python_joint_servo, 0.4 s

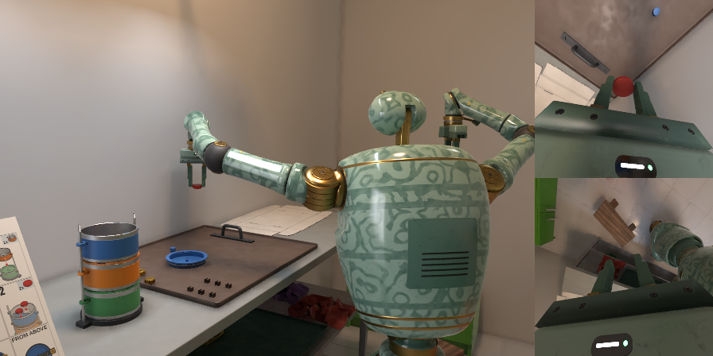R joints 149 59 -102 94 -129 153 64, 464 -354 308, -1 0 -100, -100 -1 1, 36. L joints 132 63 -101 57 -141 138 111, 529 572 213, 0 1 -100, 16 99 1, 35. Torso joints 203. Base. Camera -1084 580 462, 98 -16 -14, -16 -99 1
right.servo_j([2.607, 1.027, -1.779, 1.646, -2.245, 2.673, 1.115])
right.gripper.move(0.036)
left.servo_j([2.307, 1.104, -1.763, 0.995, -2.455, 2.417, 1.937])
left.gripper.move(0.035)
torso.move(0.203)
base.move(0.000, 0.000, 0.000)

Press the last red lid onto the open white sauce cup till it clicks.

right.servo_j([2.612, 1.026, -1.780, 1.644, -2.246, 2.677, 1.112])
left.servo_j([2.540, 1.061, -1.987, 0.959, -2.436, 2.524, 2.001])
left.gripper.move(0.028)
torso.move(0.201)
